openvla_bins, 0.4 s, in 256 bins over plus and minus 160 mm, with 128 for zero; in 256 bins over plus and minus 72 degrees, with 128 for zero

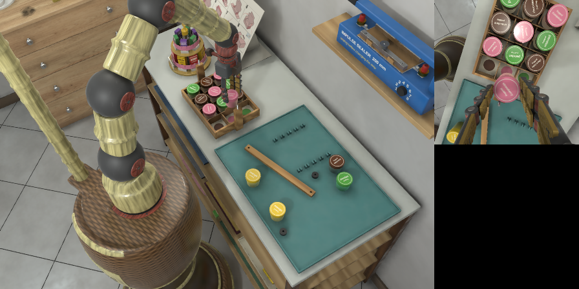R 50 -193 1602, 9 57 81, 57 -70 43, 52. Base. Camera 2199, -8 -57 -82

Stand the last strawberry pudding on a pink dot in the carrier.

128 141 147 128 129 129 93 128 128 128
